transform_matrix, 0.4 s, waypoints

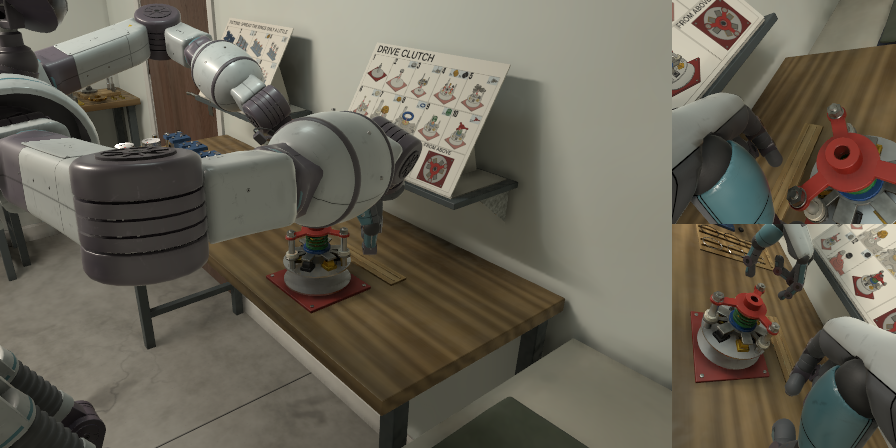R 560 -452 208, 0 -1 -100, 62 79 -1, 15, tips 24 33 133, 26 84 135, 9 55 92. L 643 -166 166, -1 0 -100, -76 65 1, 42, tips 22 -14 151, 21 -100 151, 9 -54 93. Base. Camera -63 -1185 702, 54 73 -42, 80 -60 0
right matrix: -0.788 0.616 0.000 0.560 0.616 0.788 -0.008 -0.452 -0.005 -0.006 -1.000 0.208; gripper: 0.015; thumb: 0.024 0.033 0.133; index: 0.026 0.084 0.135; middle: 0.009 0.055 0.092
left matrix: -0.654 -0.756 -0.014 0.643 -0.756 0.654 -0.002 -0.166 0.011 0.010 -1.000 0.166; gripper: 0.042; thumb: 0.022 -0.014 0.151; index: 0.021 -0.100 0.151; middle: 0.009 -0.054 0.093
base: 0.000 0.000 0.000

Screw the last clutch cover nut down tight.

right matrix: -0.788 0.616 0.001 0.560 0.616 0.788 -0.008 -0.453 -0.005 -0.006 -1.000 0.208; gripper: 0.016; thumb: 0.024 0.034 0.133
left matrix: -0.095 -0.996 -0.005 0.641 -0.996 0.095 -0.002 -0.165 0.002 0.004 -1.000 0.162; gripper: 0.021; thumb: 0.024 -0.030 0.133; index: 0.025 -0.085 0.136
